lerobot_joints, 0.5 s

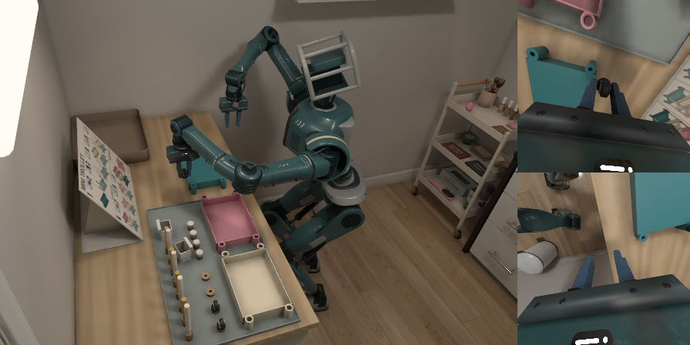R joints 142 33 -124 116 -52 73 -43, 371 -127 148, 1 0 -100, 95 30 1, 36. L joints 93 29 -79 74 -90 102 156, 550 162 103, 0 -1 -100, 94 35 0, 25. Torso joints 249. Base. Camera 399 1361 1049, -8 -79 -61, -100 5 7
{"right_j1.pos": 141.6, "right_j2.pos": 32.6, "right_j3.pos": -123.9, "right_j4.pos": 115.6, "right_j5.pos": -52.3, "right_j6.pos": 73.2, "right_j7.pos": -43.1, "right_grip.pos": 33, "left_j1.pos": 93.4, "left_j2.pos": 28.6, "left_j3.pos": -79.1, "left_j4.pos": 74.1, "left_j5.pos": -90.2, "left_j6.pos": 102.3, "left_j7.pos": 156.1, "left_grip.pos": 22, "t1.pos": 249.3, "forward.pos": 0.0, "left.pos": 0.0, "turn_left.pos": 0.0}

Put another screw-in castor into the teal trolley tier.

{"right_j1.pos": 141.6, "right_j2.pos": 32.6, "right_j3.pos": -123.9, "right_j4.pos": 115.6, "right_j5.pos": -52.3, "right_j6.pos": 73.2, "right_j7.pos": -43.1, "right_grip.pos": 33, "left_j1.pos": 94.5, "left_j2.pos": 7.3, "left_j3.pos": -80.7, "left_j4.pos": 53.7, "left_j5.pos": -92.2, "left_j6.pos": 99.8, "left_j7.pos": 157.8, "left_grip.pos": 0, "t1.pos": 249.3, "forward.pos": -0.2, "left.pos": -0.1, "turn_left.pos": 0.0}
